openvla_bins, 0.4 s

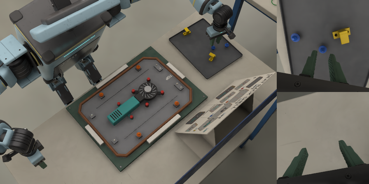R -408 273 1350, 3 49 87, -66 -65 39, 70. L 398 -259 1719, 3 49 87, -91 37 -18, 26. Base. Camera 1438, -3 -48 -87

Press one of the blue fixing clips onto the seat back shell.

128 128 128 128 128 128 162 128 135 140 128 128 128 61 128 128 128
